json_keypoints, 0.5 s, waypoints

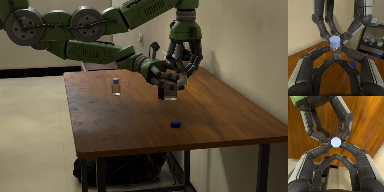R 615 -218 154, 1 -1 -100, 97 25 0, 13, tips 19 -14 145, 18 15 146, -18 4 146, -18 -5 146. L 605 -191 111, 55 -82 -17, -83 -55 0, 28, tips 19 21 145, 18 -23 147, -18 -8 147, -18 6 147. Camera 215 -1587 481, 19 94 -28, 98 -20 -1
{"right": {"points": [614.1, -216.6, 273.6, 598.7, -222.5, 153.6, 630.8, -214.3, 153.6], "thumb": [19.1, -13.9, 144.7], "index": [18.4, 15.3, 145.9], "middle": [-18.4, 3.9, 145.6], "ring": [-18.4, -5.2, 145.5]}, "left": {"points": [539.4, -92.8, 131.9, 584.7, -204.7, 111.4, 625.0, -177.9, 111.2], "thumb": [18.9, 21.3, 145.3], "index": [18.4, -23.1, 146.7], "middle": [-18.4, -7.9, 147.1], "ring": [-18.4, 5.8, 147.1]}}

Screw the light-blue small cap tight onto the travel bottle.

{"right": {"points": [614.9, -214.5, 264.6, 606.0, -219.2, 144.6, 625.0, -213.2, 144.6], "thumb": [18.7, 0.0, 139.3], "index": [15.4, -9.2, 135.2], "middle": [-18.4, -20.0, 132.1], "ring": [-18.4, 17.8, 132.6]}, "left": {"points": [514.6, -57.2, 147.4, 546.8, -177.9, 126.6, 613.7, -133.1, 126.6], "thumb": [18.9, 39.7, 145.9], "index": [18.4, -40.2, 146.4], "middle": [-18.4, -36.8, 146.1], "ring": [-18.4, 34.8, 146.1]}}
